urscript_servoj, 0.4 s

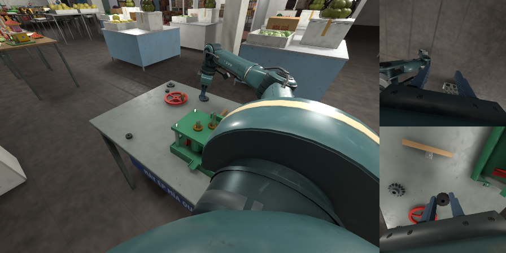R joints 40 80 -28 66 -96 91 -44, 408 -637 939, 14 6 -99, -42 91 0, 30. L joints 90 88 -60 124 107 -115 -49, 299 381 1077, 0 1 -100, 100 2 0, 60. Torso joints 372. Base. Head -54 41. Camera 78 -68 1308, 44 -61 -66, -81 -58 0
servoj([0.6899, 1.3922, -0.4856, 1.1434, -1.6773, 1.5929, -0.7661]) # right
rq_move(184) # right
servoj([1.5625, 1.5315, -1.0491, 2.1640, 1.8685, -2.0022, -0.8554]) # left
rq_move(115) # left
set_torso([0.372])
set_base([0.000, 0.000, 0.0000])
set_head([-0.9488, 0.7195])

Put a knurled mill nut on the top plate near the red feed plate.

servoj([0.8268, 1.4003, -0.4688, 1.2254, -1.6563, 1.8273, -1.2274]) # right
rq_move(254) # right
set_base([0.000, 0.000, -0.0003])
